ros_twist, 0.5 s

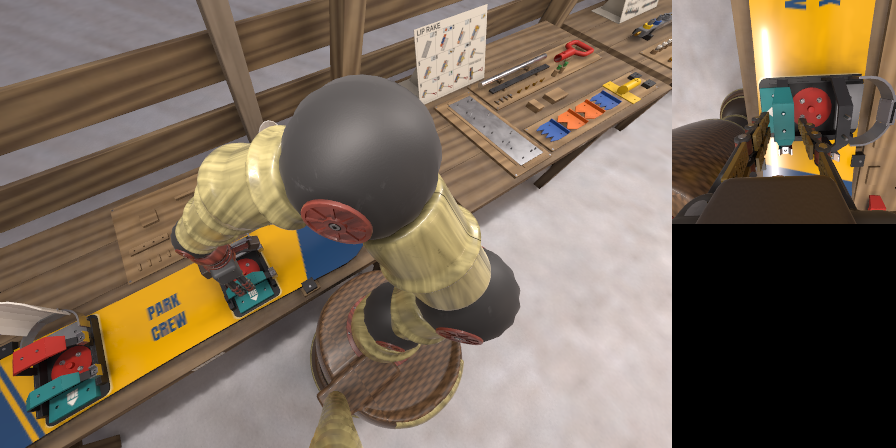R 356 235 140, 0 0 -100, 100 -8 0, 46. Base. Camera 28 157 864, 38 -29 -88, -59 -81 0

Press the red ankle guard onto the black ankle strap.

twist: {linear: {x: 0.067, y: -0.105, z: 0.104}, angular: {x: 0.00, y: 0.00, z: 0.00}}
gripper: {position: 0.070}
cmd_vel: {linear: {x: 0.000, y: 0.000}, angular: {z: 0.000}}
